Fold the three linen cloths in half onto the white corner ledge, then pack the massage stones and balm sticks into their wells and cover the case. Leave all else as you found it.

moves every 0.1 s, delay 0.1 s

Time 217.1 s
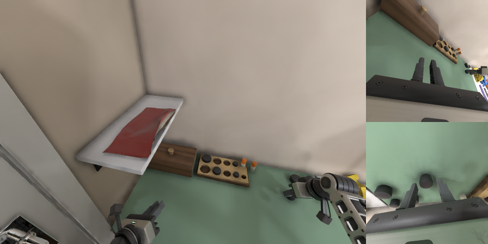C534 R615645330502593538400500504046e593594240 L479628313545537581584451476015e441598198 E500534

hold
hold
R499500500500500500495
hold
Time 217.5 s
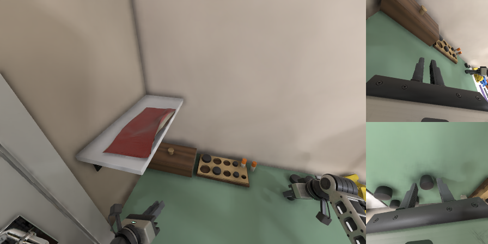C534 R615646330502593538400500504044e593594240 L479628313545537581584451476015e441598198 E500534

R500500500500500500495
R500500500500500500495
R500500500500500500495
R500500500500500500495
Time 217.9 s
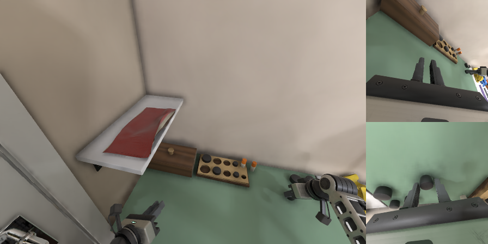C534 R615646330502593538400500504034e593594240 L479628313545537581584451476015e441598198 E500534

R500500500500500500495
R500500500500500500495
hold
R500500500500500500495
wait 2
R500492500
R499483500
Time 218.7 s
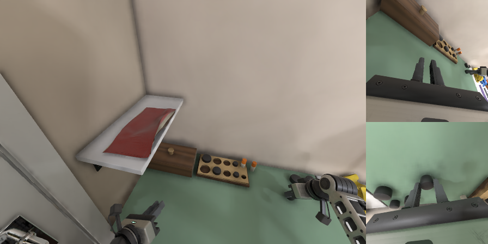C534 R615645330502593538400500504031e593594240 L479628313545537581584451476015e441598198 E500534

R495477502500497500500
R487475505499494500500
R477478510499492500500
R469483514500491500500
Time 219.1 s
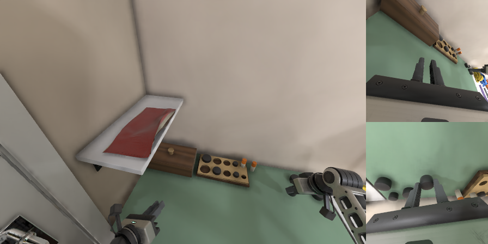C534 R611635331500593537400501499031e595593242 L479628313545537581584451476015e441598198 E500534

R466491514500490501500
R467496513500489501500
R468499513500488500500e490503513
R467500513500488500500
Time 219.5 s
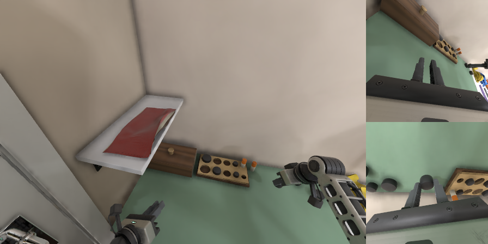C534 R594632338493593536402500481031e591593247 L479628313545537581584451476015e441598198 E500534

R466500514500488500500
R466500514501488501500
R467500514500488501500
R466500513500488500500
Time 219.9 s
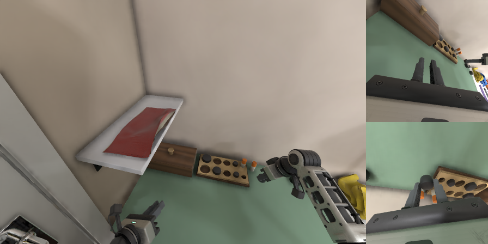C534 R580632344486593534407499463031e587594254 L479628313545537581584451476015e441598198 E500534

R466499513500488500500
R466500513500488500500
R466500514500489500500
R466501514500490500500
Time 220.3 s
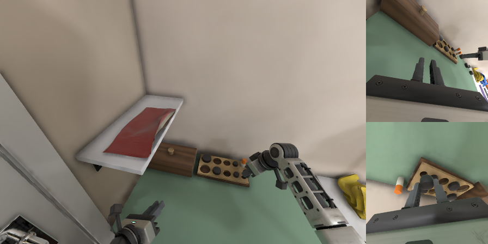C534 R567632349481593531414500449031e582593262 L479628313545537581584451476015e441598198 E500534

R467504513500492501500
R471508511501493501500
R481512507
R491514504500499500500
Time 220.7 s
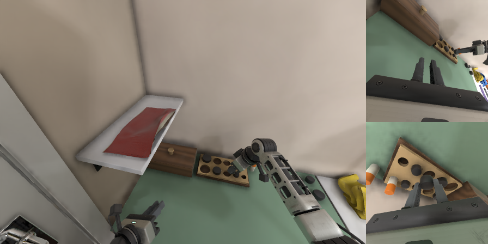C534 R553635354477593529421499439031e576592267 L479628313545537581584451476015e441598198 E500534

R497509501
hold
R500500500
hold
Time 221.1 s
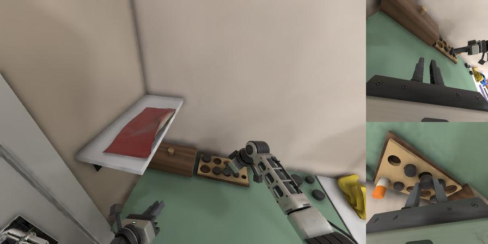C534 R552638355477593529421499439031e575592268 L479628313545537581584451476015e441598198 E500534

hold
R501502500
R501504501
R501505501
